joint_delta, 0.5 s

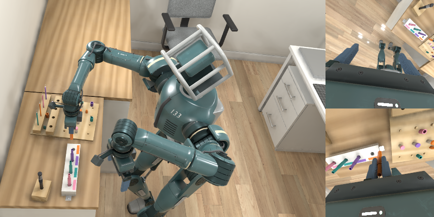R joints 88 44 -92 101 -92 87 -102, 466 -190 143, 0 0 -100, -37 -93 0, 12. L joints 148 39 -125 84 -49 102 -144, 440 253 451, 0 0 -100, 0 -100 0, 110. Torso joints 403. Base. Camera 734 791 1428, -41 -55 -72, -89 42 19

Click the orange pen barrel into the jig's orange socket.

R483441494480484486534488 L500501500501500500500500 B500500500
